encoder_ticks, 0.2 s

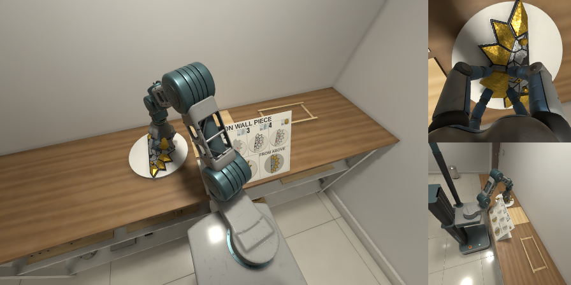R joints -13 -11 26 109 -8 41 -3, 570 225 75, 3 12 -99, 85 52 8, 50, tips 0 -35 157, 35 0 157, 0 34 157, -35 0 157. Torso joints 576. Base. Camera 12 141 741, 59 -19 -79, -30 -95 0
1905,1926,2339,3285,1960,2518,2015,50,0,-35,157,35,0,157,0,34,157,-35,0,157,576,0,0,2048

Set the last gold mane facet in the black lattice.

1907,1926,2346,3290,1958,2502,2011,35,0,-32,156,30,0,156,0,30,156,-31,0,155,576,0,0,2048
